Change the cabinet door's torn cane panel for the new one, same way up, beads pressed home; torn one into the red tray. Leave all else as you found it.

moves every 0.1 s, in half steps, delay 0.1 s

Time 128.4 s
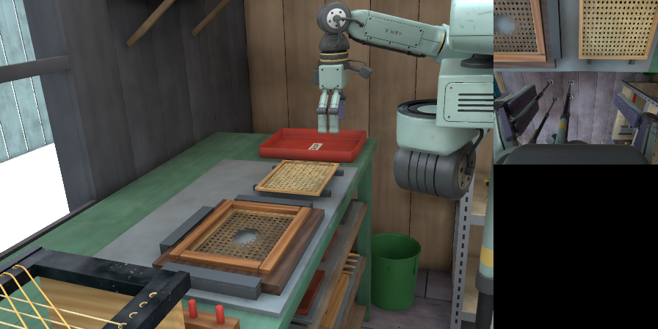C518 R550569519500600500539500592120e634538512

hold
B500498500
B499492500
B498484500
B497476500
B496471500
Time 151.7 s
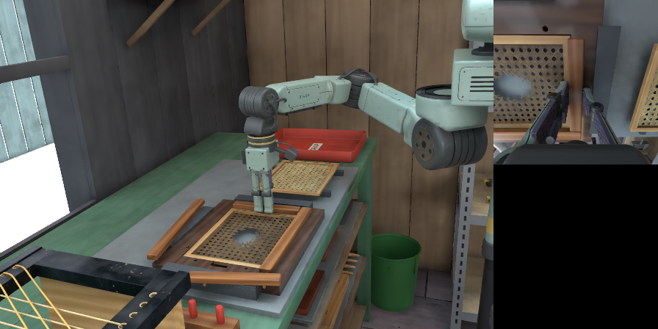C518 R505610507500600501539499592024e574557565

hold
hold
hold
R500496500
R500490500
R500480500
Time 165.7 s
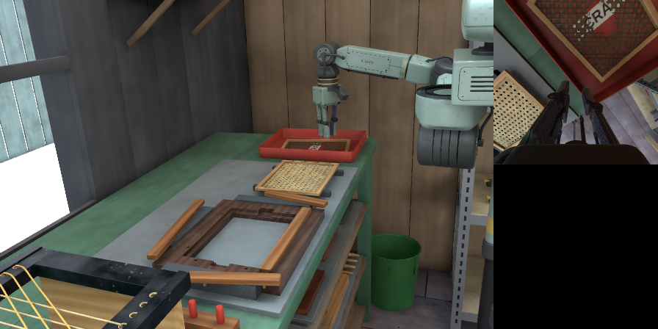C518 R559597609500600501584500555023e635554562

R440492423498440501500
R444492427497442499500
R459494447497458499500
R472494467498474501500
R488498486498488501500
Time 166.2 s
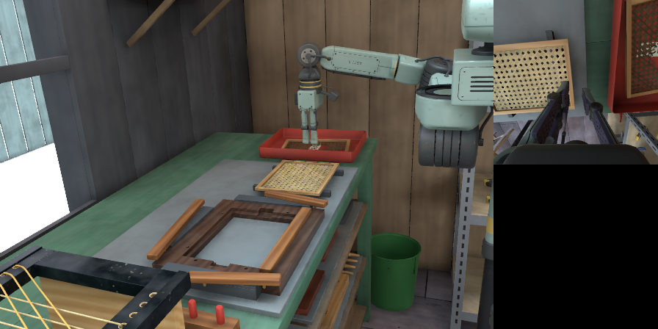C518 R544595590500600501544499590023e629554564

R495500496500496500500
hold
hold
R500514500
R500530500
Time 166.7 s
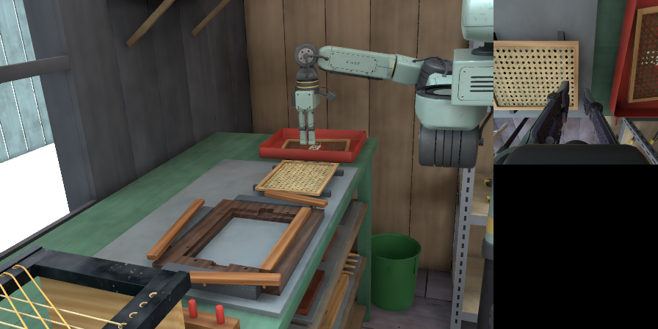C518 R542595588500600500539500592023e627554565

R501548502
R501558502
R500552500498500501500
R498540501
R500530500
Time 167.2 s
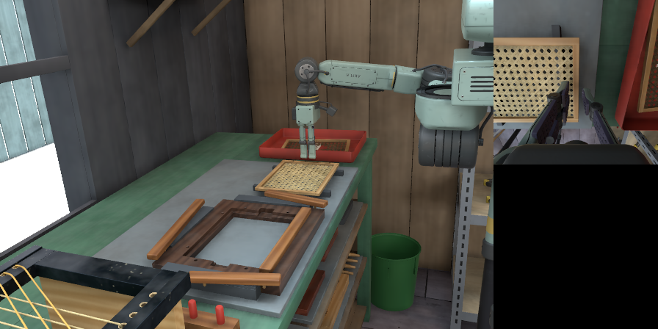C518 R542607588500600500540500592023e629560565

R500522500
R500512500
hold
R500500500500500500478
hold
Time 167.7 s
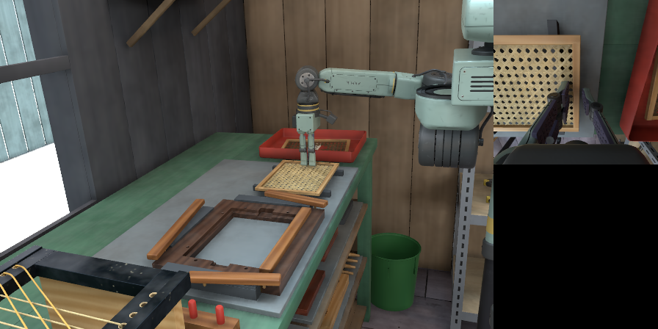C518 R542612588500600500540500592023e629562566

hold
hold
hold
hold
R500496500
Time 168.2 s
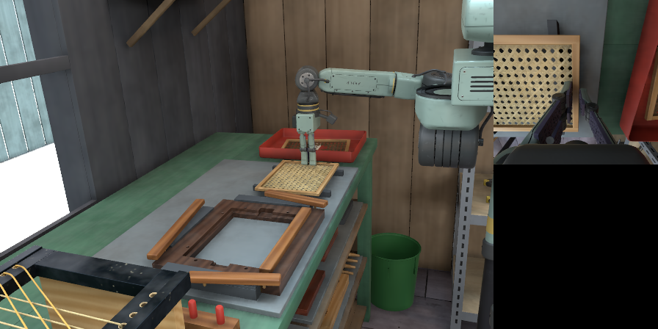C518 R542612588500600500539501592012e629562566

R500484500
R499468498
R494452485
R485448467
R470464439501500502500
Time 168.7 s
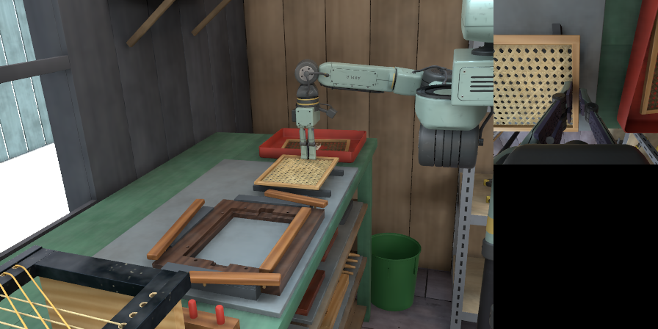C518 R542607588500600500540500592011e629559565

R456488415
R452498403499498503500
R452500403497498504500
R454500402497500504500
R453500405497500504500
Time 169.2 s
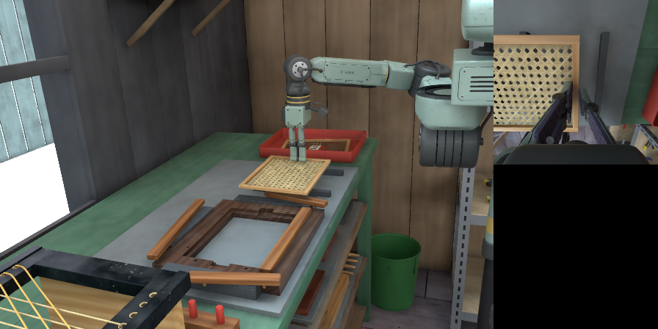C518 R531601565498600501539500592011e621555567

R452500403
R451500401499500503500
R453498405499500503500
R454498402497500504500
R455500404498500505500
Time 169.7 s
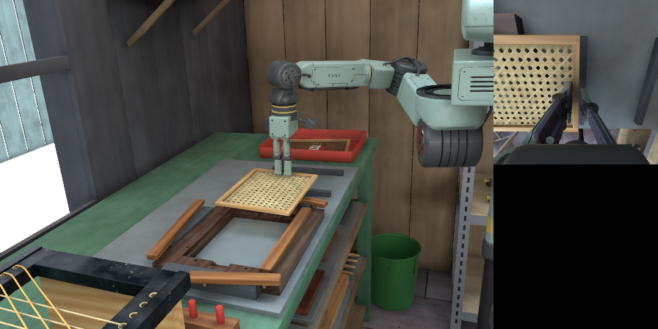C518 R518601538496600501539501592011e605552568

R453500405
R453500405
R454500407499500503500e416478481
R461508421e433484483
R474516446
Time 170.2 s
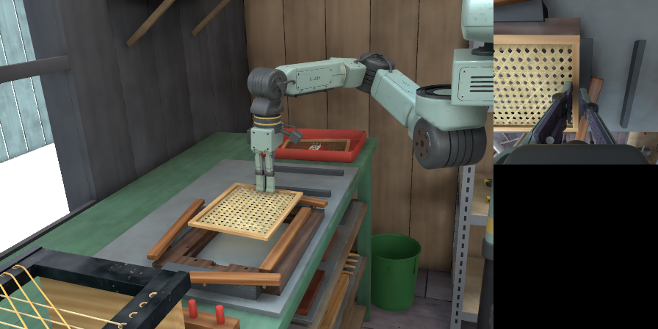C518 R506601512493600501540502592011e582546565

R485526472
R495528491
R500518500499500503500
hold
hold
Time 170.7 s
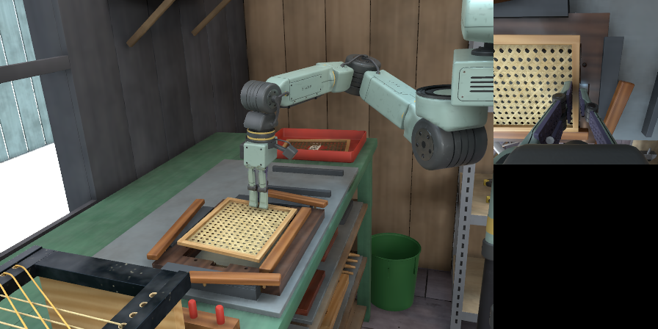C518 R502607504492600501540502592011e575547563

R500500500
hold
R500506500
R498512501
R500514500497498499500
R501512502
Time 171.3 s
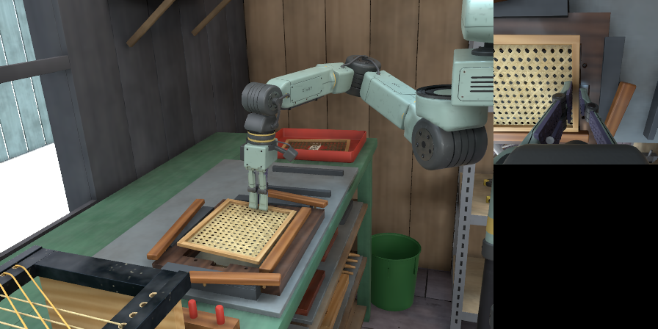C518 R502608504492600501540502592011e575548563

R502506504
R503502505
R502502504503500501500
R500504500504500500500
R499504498504500498500
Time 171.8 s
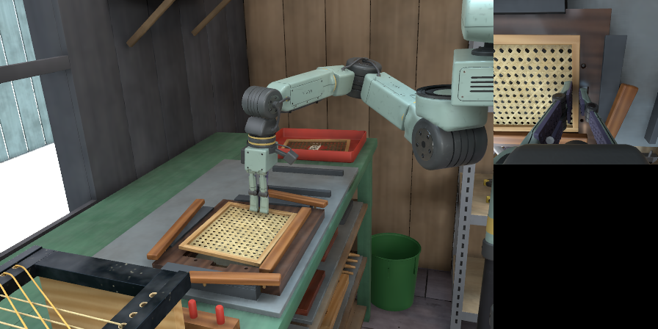C518 R502610505492600501539503592011e576549564

R501504497502500499500
R504502495
R509500495
R511500494
R510502497499500498500
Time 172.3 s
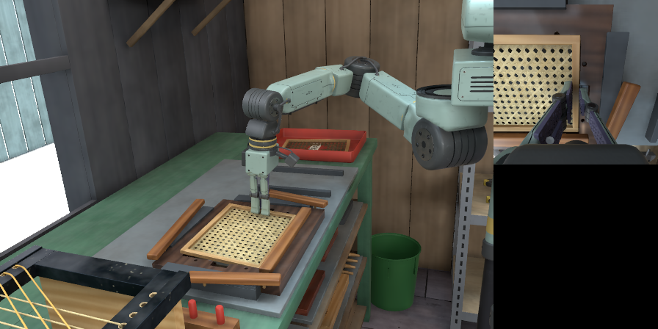C518 R503611504493600503539500592011e574548563

R504504498498500496500
R500506500496500493500
R498508501495500491500
R498506501496500493500
R498504501498500496500
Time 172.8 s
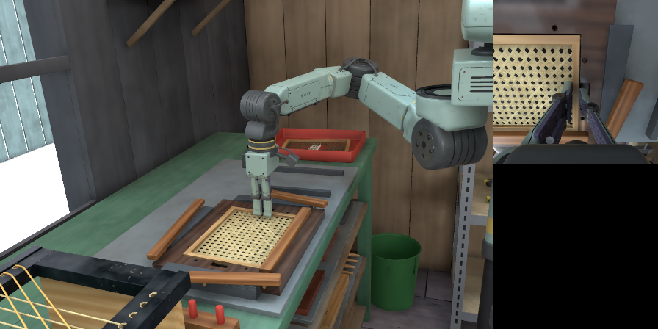C518 R504612504498600500539500592011e573549563

hold
hold
hold
R500500500500500500510
R500500500500500500506
hold
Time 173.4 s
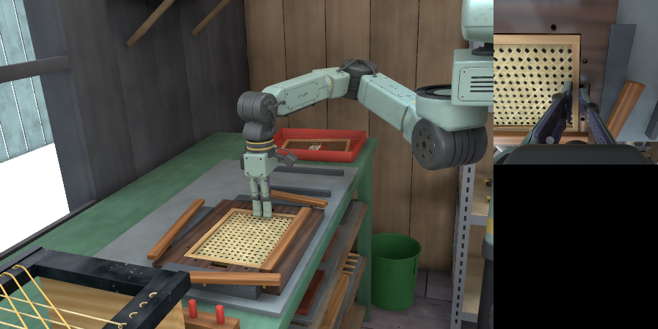C518 R504613504500600500539500592012e573550563

hold
R500498500
R500486500
R500474500500500500517
R500464500
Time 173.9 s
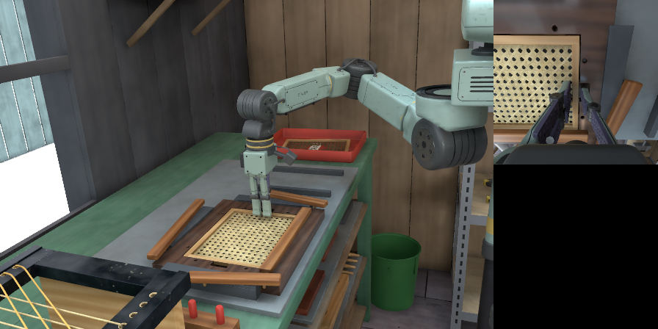C518 R504611504500600500539501592018e573549563

R504460503
R522450511500508500500
R544444524500516500500
R569454537500522500500
R580472542499526498500
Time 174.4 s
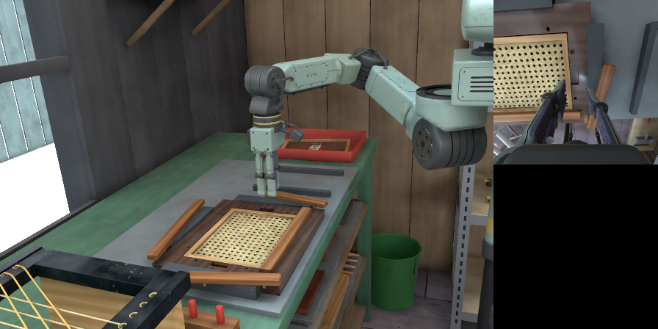C518 R511598508499600500546501589035e580544564

R568484535499522498500
R546490523501514497500
R522496511501508497500
hold
hold
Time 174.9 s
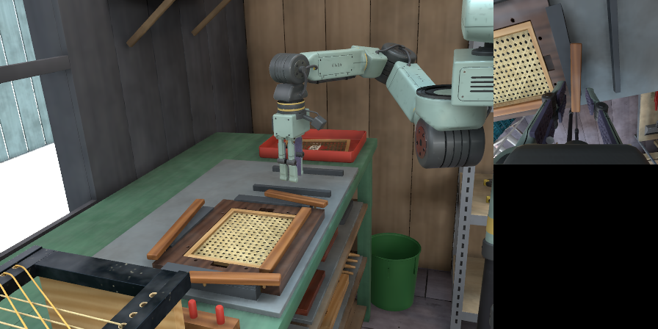C518 R524594514500600500559500581035e598542566

R500512500
R500526500
R500542500
R500550500
R500546500e500514504
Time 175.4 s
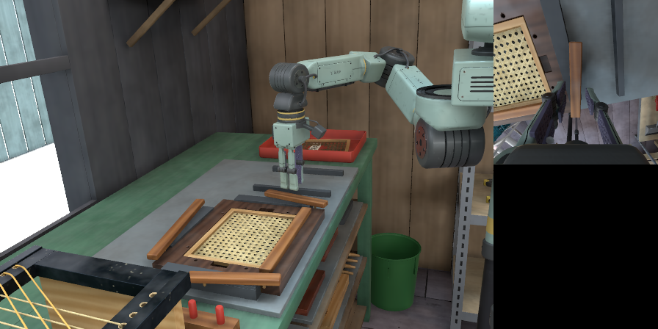C518 R524601514500600500559500581035e597545566

R500532500
R500524500
R500518500
R500512500
hold
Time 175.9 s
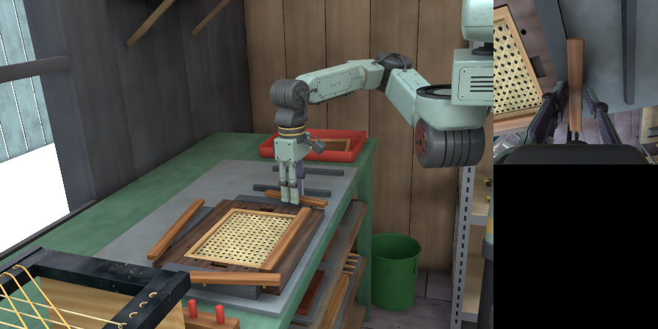C518 R524609515500600500559500581035e597548567

hold
R500500500500498500466
hold
R500500500500500500500
hold
hold
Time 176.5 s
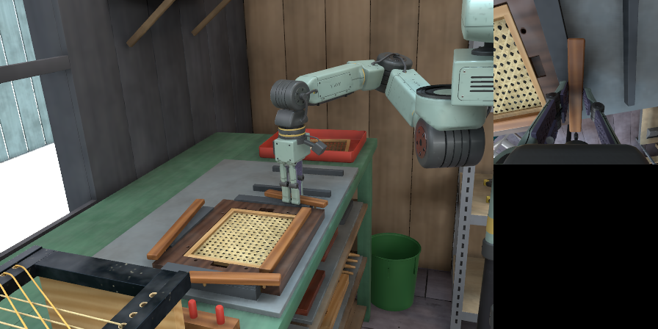C518 R524609514500600500558500581024e597548567

hold
hold
hold
R500496500
R500486500
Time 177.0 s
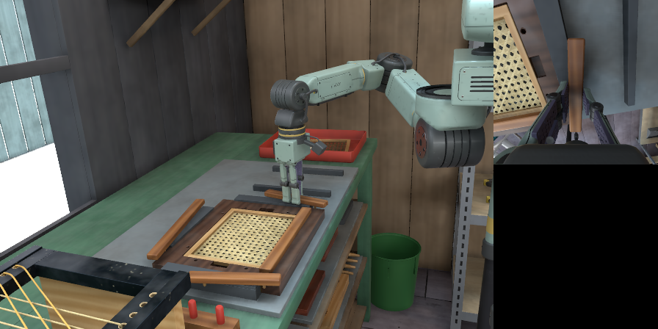C518 R524609514500600500558500581023e597548567

R497476499
R486472494500496500500
R469474489500490500500
R452484482500482500500
R441496477500480500500
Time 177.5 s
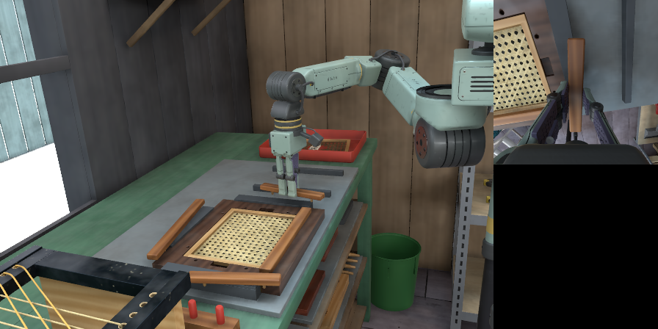C518 R520603513500600500555500583023e593546567

R438502476501478502500
R443504478501480502500
R463512485500486500500
R483518493
R495514498
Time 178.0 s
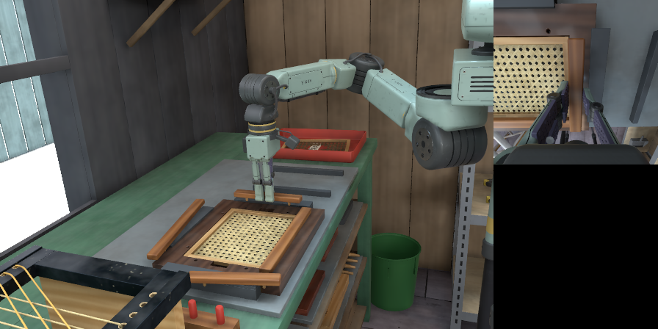C518 R506604507501600500540500592023e576547564

hold
hold
hold
R500506500
R500512500501498502500
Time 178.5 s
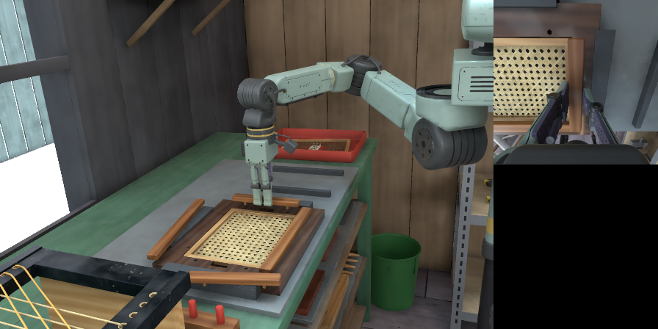C518 R505606507500600500539500592023e576547564

R500514500
R501514502
R503514501
R500516500
R500518500
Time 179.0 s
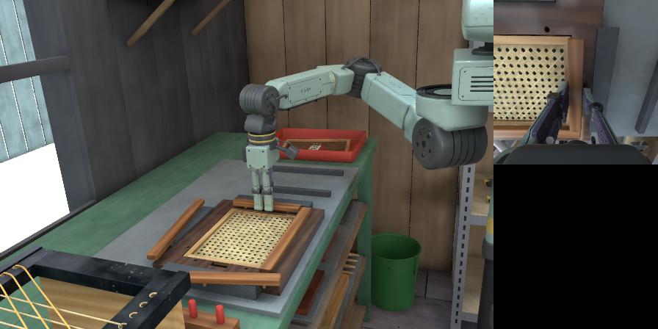C518 R505610507500600500539500592023e576549564

R500516500
R500520500
R500524500
R500524500
hold
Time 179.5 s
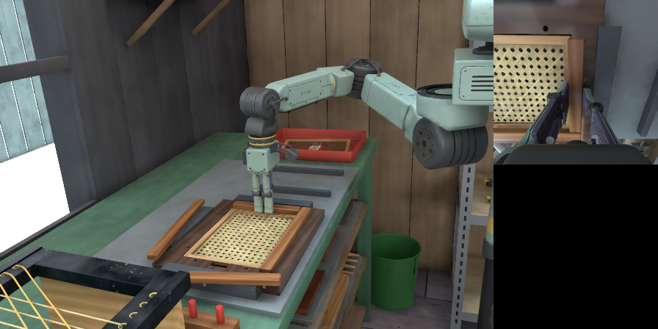C518 R505611507499600500539500592023e575550564

hold
R500514500
R500506500
R500500500
R500496500
R500494500
hold
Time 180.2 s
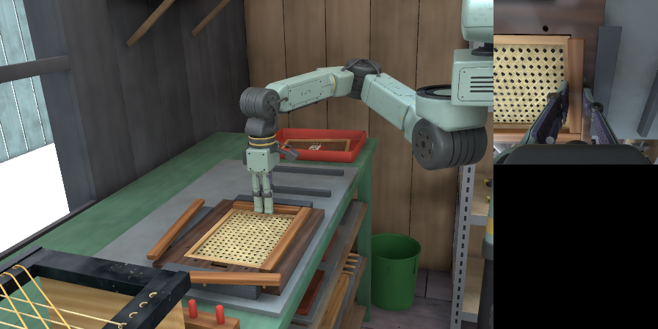C518 R505611507499600501539500592023e576550564

hold
hold
R500496500
R500498500499500498510
R500498500499500498508
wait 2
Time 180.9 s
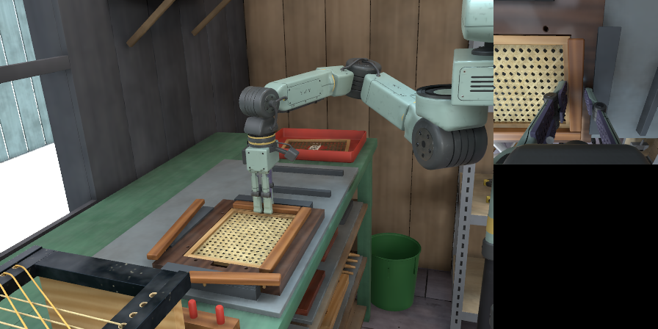C518 R505610507500600500539500592032e576550564

R502500499
R502486499
R500468496500500500503
R493454479500498500500
R489450452500496500500
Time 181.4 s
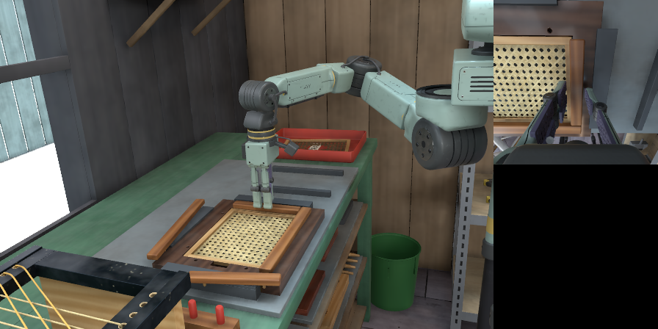C518 R505606506500600500539500592034e576548564

R481464424500494500500
R479484407500492500500
R476492397500492500500e422476455
R476492397500492500500
R476492397498492501500
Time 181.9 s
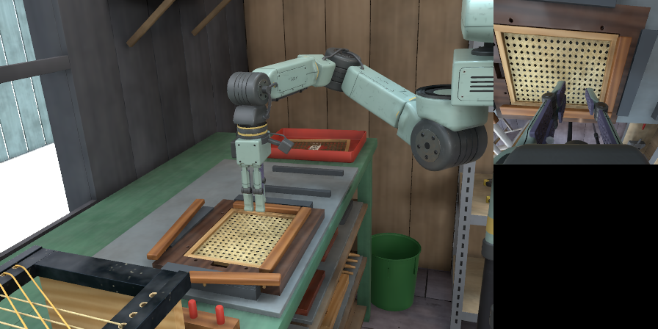C518 R501599486500600500533500594035e559541554

R476492397498492501500
R475492396498492501500e415518436
R476492397500492500500e418524432
R476492397498492501500
R475492400498492501500
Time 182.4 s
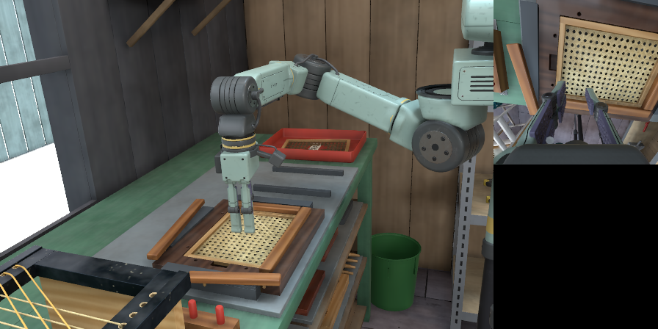C518 R494596455500600500525499597034e537542537

R474490398498490501500
R477492408501492502500
R484494430501494502500
R490496455498496501500
R495500482
